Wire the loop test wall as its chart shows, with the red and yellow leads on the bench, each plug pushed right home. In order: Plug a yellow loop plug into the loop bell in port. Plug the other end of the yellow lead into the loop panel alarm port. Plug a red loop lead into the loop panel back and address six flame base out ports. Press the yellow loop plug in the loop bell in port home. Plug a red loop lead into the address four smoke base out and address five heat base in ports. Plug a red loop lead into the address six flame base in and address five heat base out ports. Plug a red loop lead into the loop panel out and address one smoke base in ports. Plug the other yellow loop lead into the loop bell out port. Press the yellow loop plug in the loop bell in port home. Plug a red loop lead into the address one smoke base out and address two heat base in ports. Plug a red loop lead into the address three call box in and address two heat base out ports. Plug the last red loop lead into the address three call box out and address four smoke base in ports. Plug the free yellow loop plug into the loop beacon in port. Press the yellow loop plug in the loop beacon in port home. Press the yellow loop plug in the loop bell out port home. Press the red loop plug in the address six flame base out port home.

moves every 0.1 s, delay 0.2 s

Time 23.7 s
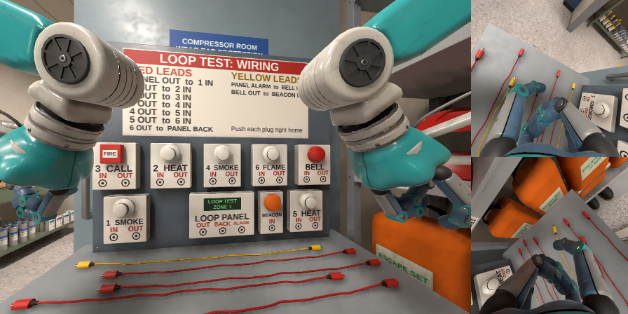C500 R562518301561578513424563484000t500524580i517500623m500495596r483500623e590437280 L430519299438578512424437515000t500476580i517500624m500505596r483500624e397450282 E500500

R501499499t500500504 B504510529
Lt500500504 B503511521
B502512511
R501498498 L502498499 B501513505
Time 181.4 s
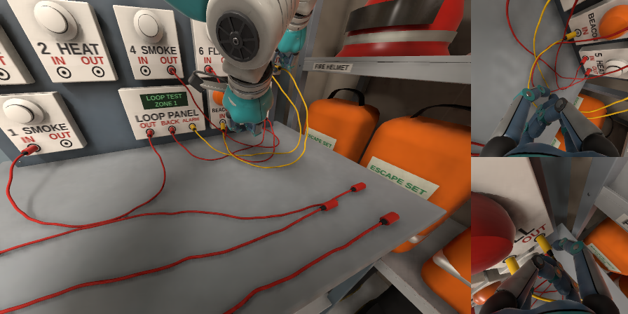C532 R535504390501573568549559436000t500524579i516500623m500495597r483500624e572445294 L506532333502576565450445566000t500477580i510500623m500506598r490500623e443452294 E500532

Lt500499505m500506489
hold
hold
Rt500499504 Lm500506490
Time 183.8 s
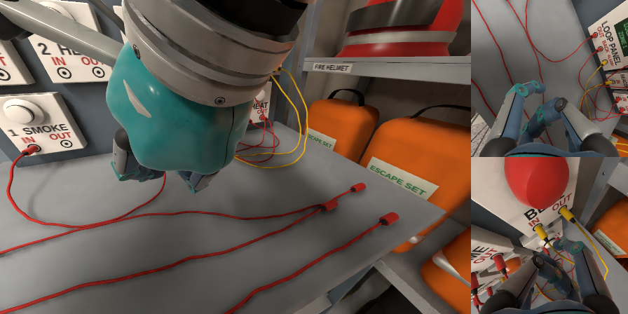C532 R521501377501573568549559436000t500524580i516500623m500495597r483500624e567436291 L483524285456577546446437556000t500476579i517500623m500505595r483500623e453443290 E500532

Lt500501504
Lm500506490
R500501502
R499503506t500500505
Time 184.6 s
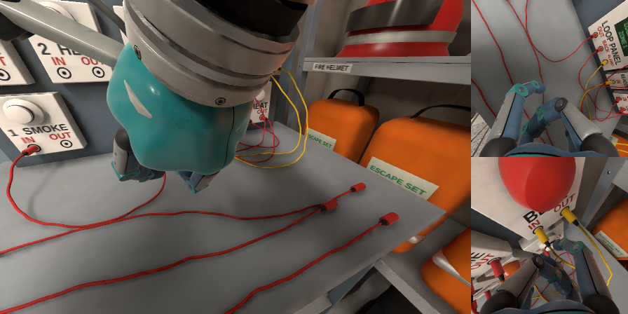C532 R521504381501573568549559436000t500524579i516500623m500495597r483500624e565440293 L483524285456577546446437556000t500477579i517500623m500506596r483500623e453443290 E500532

R499501504
Lt500500506
Rt500499504 Lt500500504
hold
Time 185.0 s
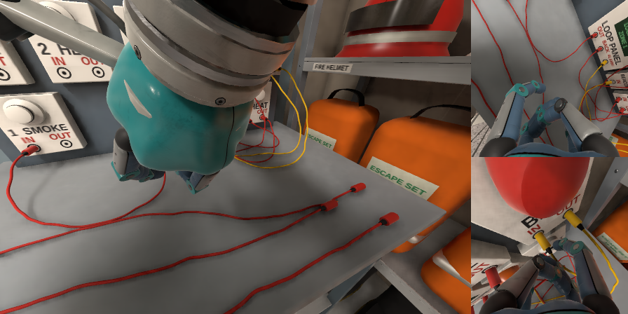C532 R520505383501573568549559436000t500524580i516500623m500495597r483500624e564443294 L483524285456577546446437556000t500476580i517500623m500505596r483500623e453443290 E500532

Ri494500500r506500500
Rt500500505
Ri494500500r506500500
Ri494500500r507500500 Lt500500505
Ri495500500r505500500
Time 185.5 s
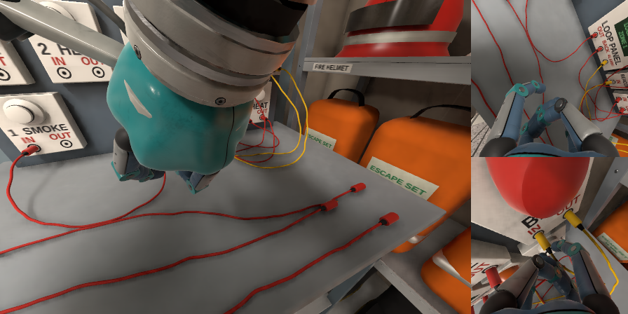C532 R520505383501573568549559436000t500524580i511500623m500495597r489500624e564443293 L483524285456577546446437556000t500476579i517500623m500505596r483500623e453443290 E500532

Rr504500499 Lt500500506
Ri496500499r503500499 Lm500506491
R500499499i495500498r505500497
Rt500499504i493500497r507500496 Lt500501504
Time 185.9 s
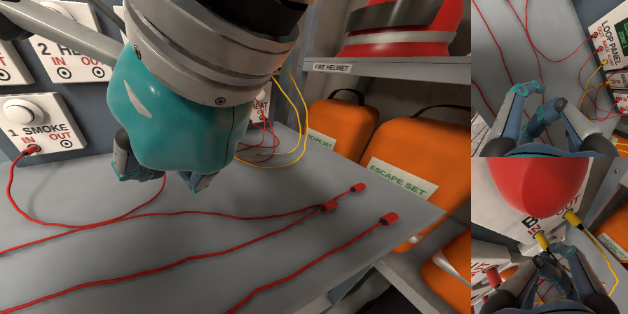C532 R520505383501573568549559436000t500524580i509500624m500495597r491500624e564443293 L483524285456577546446437556000t500476580i517500623m500505596r483500623e453443290 E500532

Ri492500496r508500495
Ri491500494r509500494
Rt500500505i491500495r510500494
hold
Lt500500505
R499497501
R498497504
R497497506i498500499r502500500
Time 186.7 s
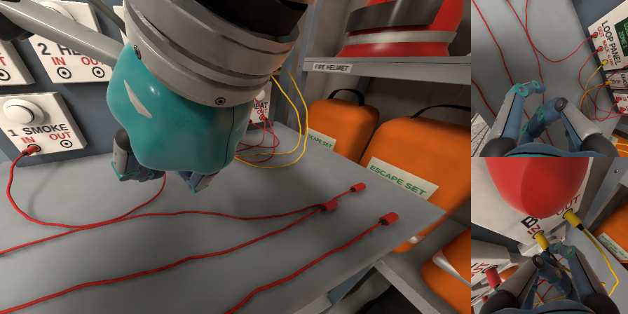C532 R521505383501573568549559436000t500524579i508500624m500495597r492500623e564443294 L483524285456577546446437556000t500476579i517500623m500506596r483500623e453443290 E500532

R496497507i497500499
R497497508t500499504i496500498r504500500 Lt500500504
Ri494500498r505500499
R499499502i493500497r507500499
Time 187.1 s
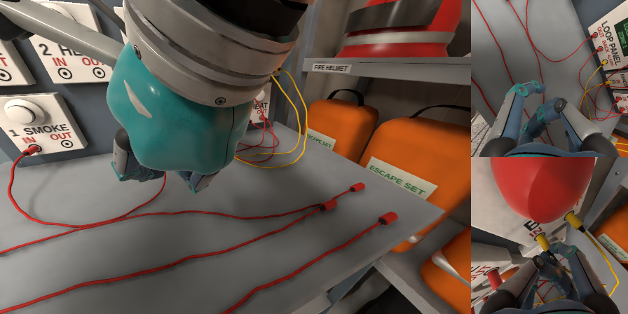C532 R520505384501573568549559436000t500524580i509500624m500495597r492500624e563445294 L483524285456577546446437556000t500476580i517500623m500505596r483500623e453443291 E500532

R501499499t500500505i491500497r507500498 L499500501499500500500
R501499499
L500499500t500500505
Ri497500497r498500499
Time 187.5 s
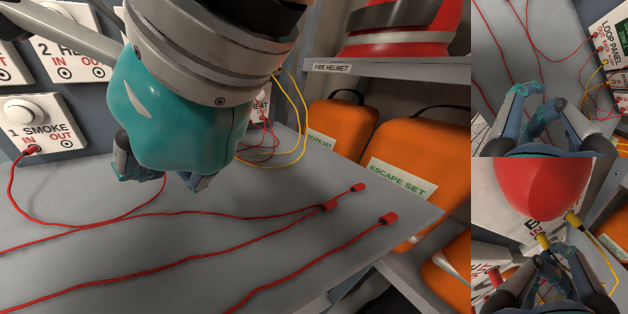C532 R520505383501573568549559436000t500524580i509500625m500495597r493500625e564443294 L483524285456578545446437556000t500476579i517500623m500505596r483500623e453443290 E500532

Ri498500498r495500500
Ri499500498r494500500
Ri497500497r496500499
Rt500499504i506500500r494500500
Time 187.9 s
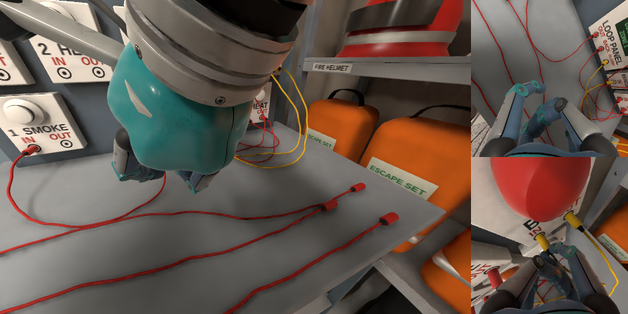C532 R520505383501573568549559436000t500524580i508500624m500495597r489500625e564443294 L483524285456578545446437556000t500476580i517500623m500505596r483500623e453443290 E500532

Rr494500500 Lt500501504
Ri506500500r497500501
Rt500500505i507500501r499500500
Ri504500500
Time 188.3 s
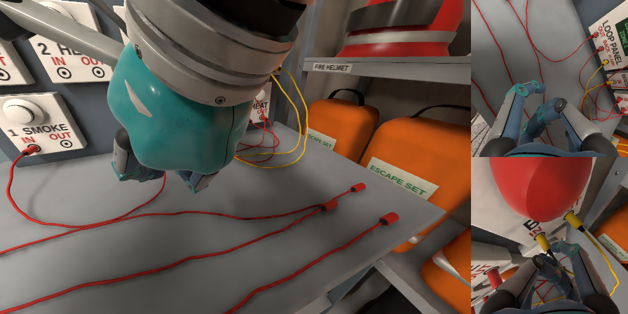C532 R520505383501573568549559436000t500523579i513500623m500495597r483500624e564443294 L483524285456578545446437556000t500477579i517500623m500505596r483500623e453443290 E500532

Rt500500506r500500499 Lt500500505m500506490
Rr500500499
Lm500506490
hold
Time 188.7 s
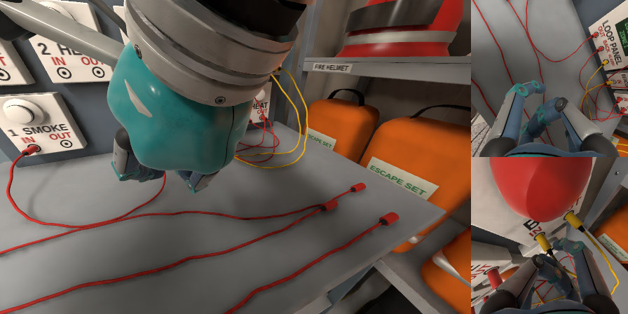C532 R520505383501573568549559436000t500524580i517500623m500495597r484500624e564443294 L483524285456578545446437556000t500477579i517500623m500506596r483500623e453443290 E500532

Rt500499504
Lt500500504
hold
hold
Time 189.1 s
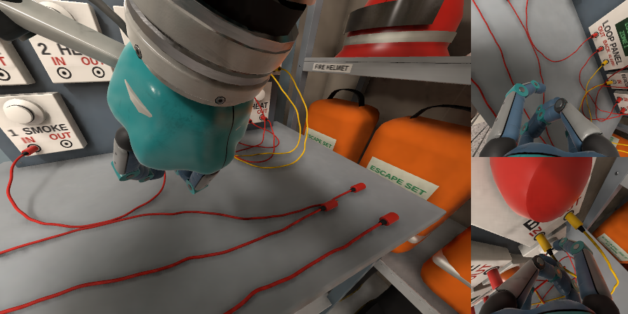C532 R520505383501573568549559436000t500524579i517500623m500495597r484500623e564443294 L483524285456578545446437556000t500477579i517500623m500506596r483500623e453443290 E500532

R501496496t500500505 L498499499500498500500
R502494491e503488496 L494500499500496500500
R504493483 L490502499500493500500t500500505
R507494475 L486503498500490500500
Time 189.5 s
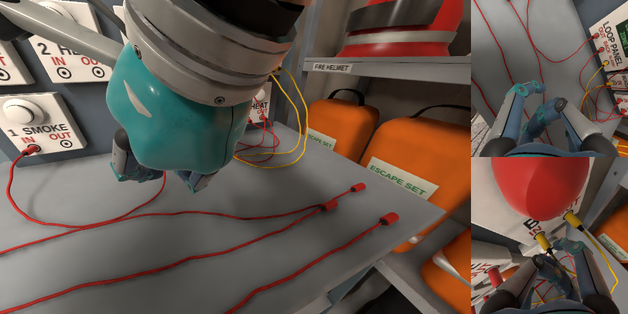C532 R521504382501573568549559436000t500524580i517500623m500495597r484500623e564441293 L482525285455578544445437555000t500477579i517500623m500506596r483500623e452443290 E500532

R511497464 L482504498500486500500
R515501456500501500500 L478505499500484500500
R517507453501505501500 L475505499500482500500
R518512455501509502500t500499504e511482489 L474506498500481500500t500500504
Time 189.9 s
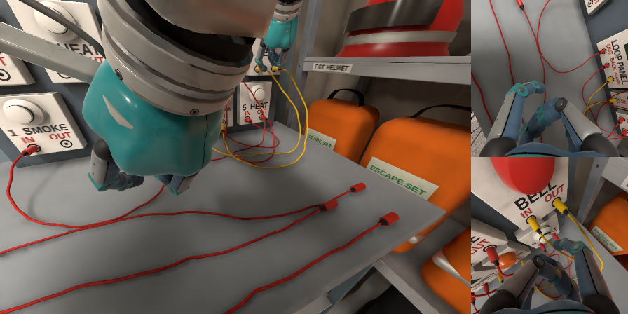C532 R525503368501573569549559436000t500524580i517500623m500495597r484500623e572430288 L474527285448578535435437543000t500476579i517500623m500506596r483500623e447445292 E500532

R517516461501514503500 L474507499500481500500
R515517467502519504500 L473506499500481500500
R512518471502523505500t500500505 L473506499500481500500
R511518474502526506500 L473506499500481500500
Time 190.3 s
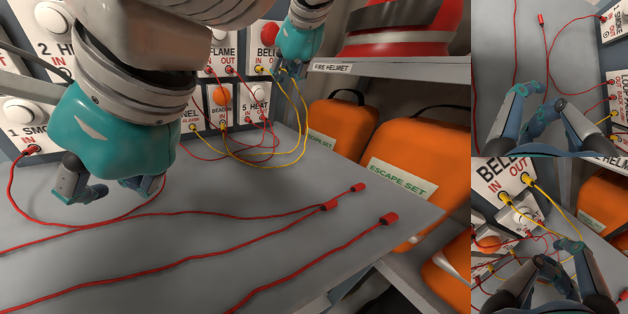C532 R533510351511571569533563430000t500523579i517500623m500495597r484500623e575426286 L463530284440578519426437524000t500476579i517500623m500505596r483500623e438448294 E500532

R511519475502527506500 L473506499500481500500t500500505
R511519476503527506500 L473506499500481500500
R511519476503526506500 L474506499500481500500e473503499
R511519476503526506500 L473506499500481500500e473502497
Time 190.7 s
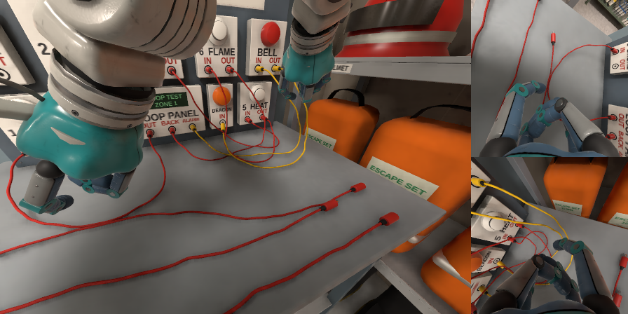C532 R538518340531571563499567425000t500524579i517500623m500495597r484500623e570430288 L451533284437578501422437502000t500476579i517500623m500506596r483500623e426450295 E500532

R511518476503526506500 L473506499500481500500
R511518476503527507500t500499504e493514506 L473507499500481500500t500500504
R511518476503527507500e495513506 L473506499500481500500
R512519476502526506500e498515506 L473508498500482500500
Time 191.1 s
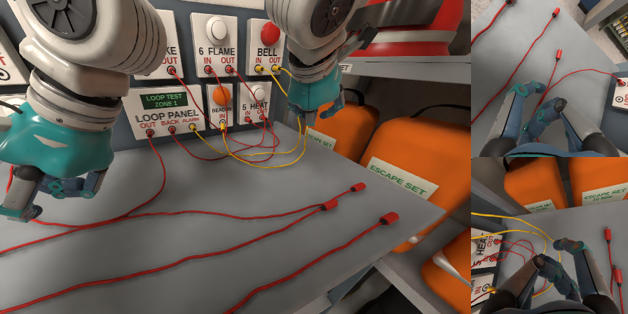C532 R543527330546573551465568435000t500524580i517500623m500495597r484500623e567436291 L440536283439578483425437480000t500476580i517500623m500505596r483500623e414451293 E500532

R512519476502526506500t500500505e501516506 L474510499501485500500
R512518477503525506500 L476512499500488500500
R512521476502522505500t500500506 L478514499500491500500t500500505
R512523476502517504500 L480515498500494500500
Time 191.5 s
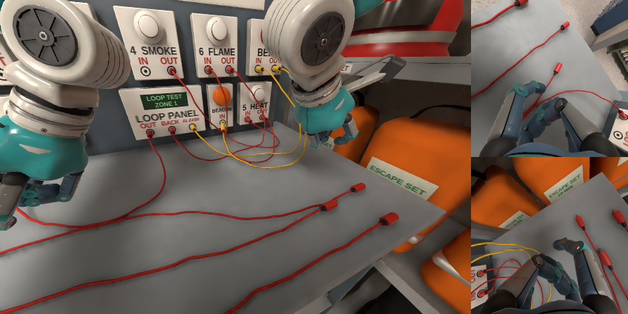C532 R549536320556576533438565457000t500524580i517500623m500495597r484500623e567442293 L429541282445578470432437463000t500476579i517500623m500506596r483500623e402454290 E500532

R511524479501512503500 L484514498500496500500
R510523481501507502500 L488513499
R508518485t500499504 L492509499
R505511490 L495506499m500506490
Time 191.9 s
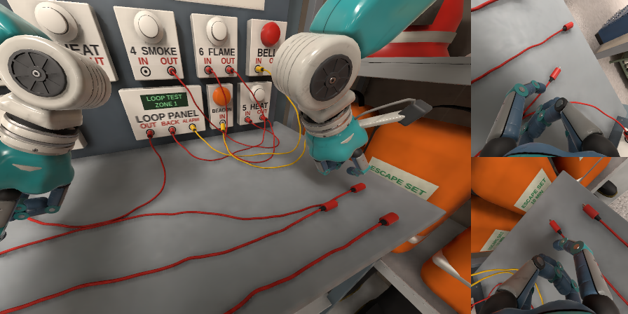C532 R553546311558578524428563471000t500524580i517500623m500495597r484500623e569450296 L422548282447578466434437459000t500476579i517500623m500505596r483500623e397458288 E500532

R502505495 Lt500501504
hold
Rt500500505
hold
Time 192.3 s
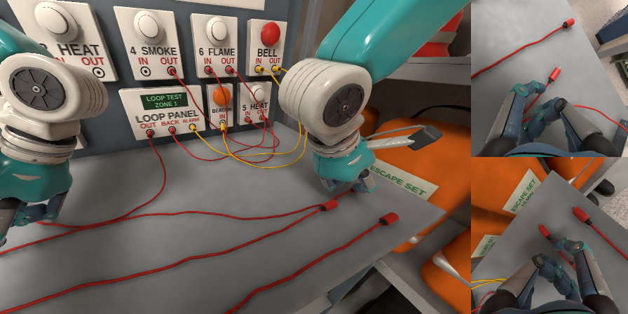C532 R555550308558578524428563471000t500524579i517500623m500495597r484500623e569452296 L420550282447578466434437459000t500477579i517500623m500505596r483500623e396459288 E500532

L500499499t500500505m500506490
hold
Lm500506490
hold
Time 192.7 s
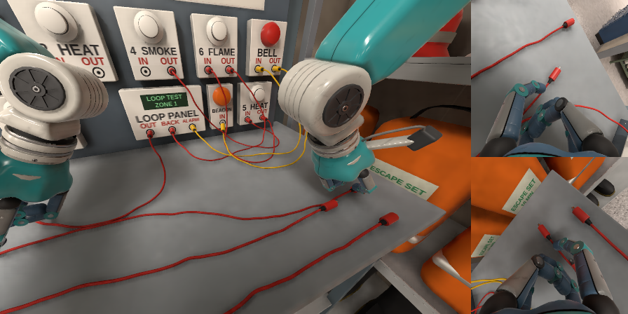C532 R555550308558578524428563471000t500524579i517500623m500495597r484500623e569452296 L420550282447578466434437459000t500477579i517500623m500506596r483500623e396459288 E500532

R501500500 L499500499
R507506502500499500500t500499504 L495504496
R513512504 L490510493501500500500t500500504
R515516505499499500500 L488514492
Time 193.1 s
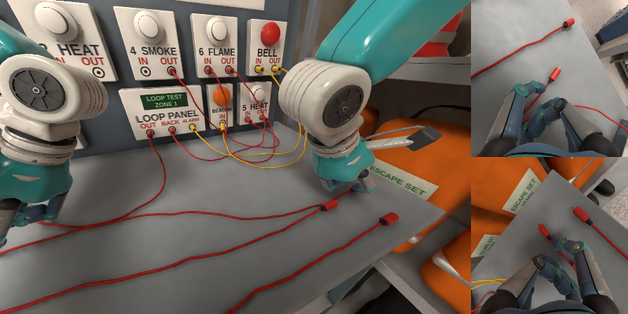C532 R556551309558578524428563471000t500524580i517500623m500495597r484500623e570453296 L419551281447578466434437459000t500477579i517500623m500506596r483500623e396460288 E500532

R515516505t500500505e504509501 L488515491
R510513504500499500500e501508501 L490513492e497507499
R505508502 L493508495t500500505
R502503500 L497503498
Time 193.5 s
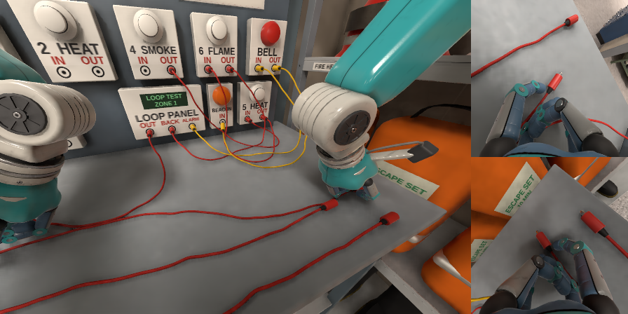C532 R562557311558578524428563469000t500524580i517500623m500495597r484500623e572456297 L415556278447578466434437459000t500477579i517500623m500506596r483500623e393462287 E500532

Rr499500500
Rr498500501 Lt500500506i500500501
Ri501500501r497500500 Lr500500501
Rt500499504r497500501 Lt500500504
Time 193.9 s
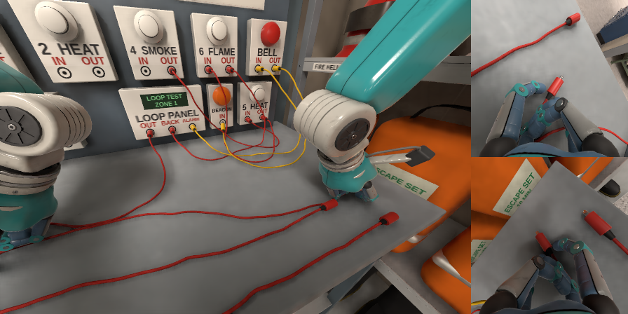C532 R562558311558578524428563470000t500524580i516500623m500495597r484500623e572457297 L414558278447578467434437459000t500476580i517500623m500505596r483500623e393463287 E500532

Ri502500502r496500501 Lt500501504i500500502m500506490
Ri503500503r496500502
R500501499500500500500
L499500500t500500505i502500501m500506490
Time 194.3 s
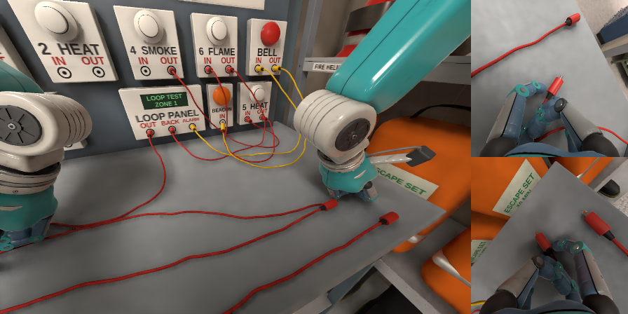C532 R562558311558578524429563469000t500523579i515500623m500495597r483500623e572457297 L414558278447578467434437459000t500477579i516500624m500505596r483500624e393463287 E500532

Li503500500
Li504500499m500506490
R501500499500499500500 Li506500499r500500499
R501498499 Lt500500506i505500499
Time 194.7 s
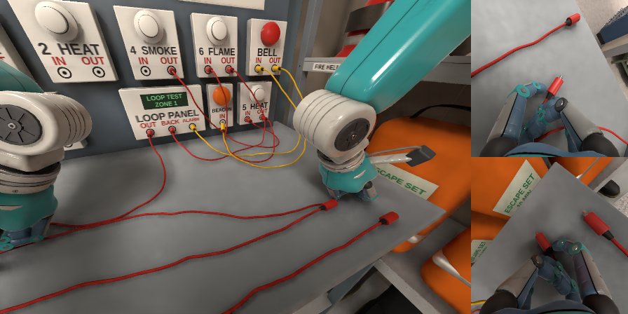C532 R562558311558578524429563470000t500523579i515500624m500494597r482500624e572457297 L414558278447578467434437459000t500476579i517500623m500506596r484500624e393463287 E500532

R501498499500499500500i502500499r502500499 Li503500500
Ri504500499r504500499 Lt500500504i499500500r498500500
Ri505500499r503500499 Lt500501504i495500501r498500501
R500498499i501500500 Li494500501
